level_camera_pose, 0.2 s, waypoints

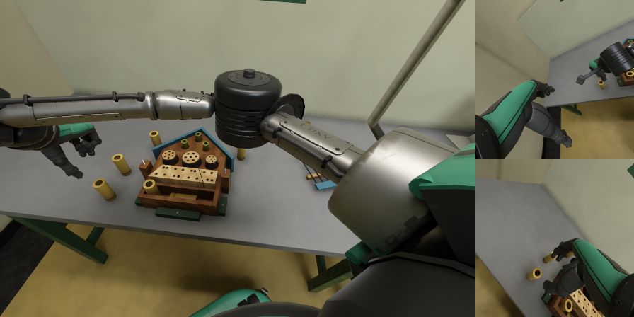R -344 345 289, 0 100 -1, -24 1 97, 51, tips 15 14 124, 24 80 125, 6 80 125, -10 40 66, -21 39 59. L -465 109 90, 0 100 0, 32 0 -95, 96, tips 15 12 123, 21 -106 124, 4 -106 125, -13 -107 122, -28 -104 102. Base. Head -28 43. Camera 506, 3 74 67, 100 -4 0
R414586322500600499476501597051t500500500i500500500m500500500r500500500l500500500 L384527272500600500532500405096t500500500i500500500m500500500r500500500l500500500 B500500500 E500500

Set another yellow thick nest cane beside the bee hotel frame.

R414590322500600500476500597046t500506500i499497500m500497500r500500499
